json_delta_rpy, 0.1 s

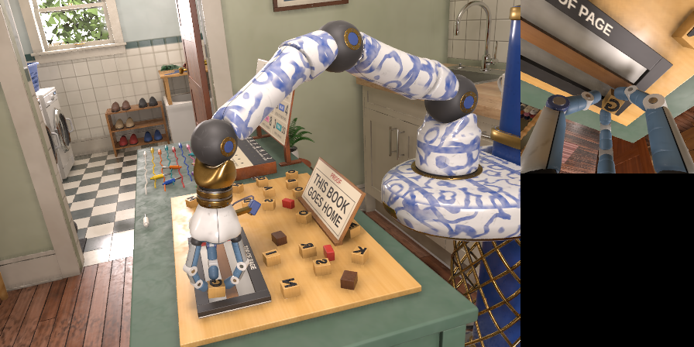R 637 212 51, 14 1 -99, -3 100 0, 27, tips 0 -19 145, 21 8 146, -21 8 146. Base. Camera 645 862 480, -16 -92 -35, -97 21 -11

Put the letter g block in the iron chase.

{"arm": {"position": {"x": -0.6, "y": 0.7, "z": -0.9}, "rotation": {"roll": 0.0, "pitch": 0.2, "yaw": 0.0}, "grip": 0.08}}
